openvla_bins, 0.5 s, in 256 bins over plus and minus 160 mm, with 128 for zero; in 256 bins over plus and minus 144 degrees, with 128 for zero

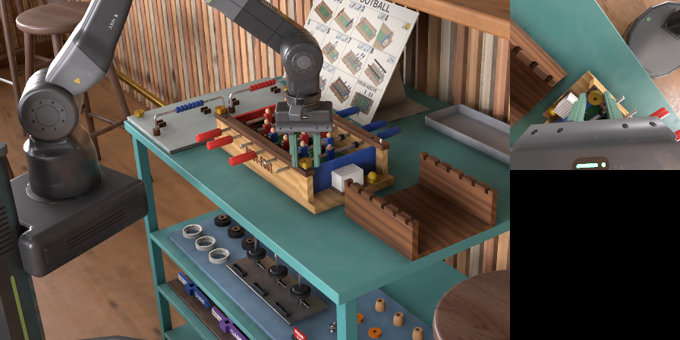R 104 -20 1724, 7 88 47, -99 1 13, 33. Base. Camera 897, -7 -88 -46

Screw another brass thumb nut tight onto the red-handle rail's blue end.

128 128 128 124 78 101 77 128 128 128
